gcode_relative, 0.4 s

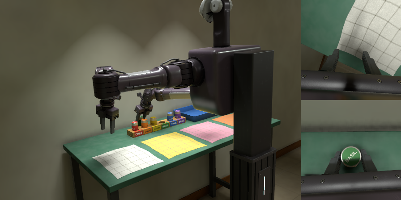R 717 42 876, 50 4 -86, 9 -100 0, 42. L 429 404 973, 17 0 -99, -93 -33 -16, 52. Base. Camera -772 928 1412, 81 -53 -23, -56 -83 -6

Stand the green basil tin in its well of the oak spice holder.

T1 G91 G1 X0.3 Y-0.4 Z-0.6 A0.1 B0.2 C0.0 S34.2
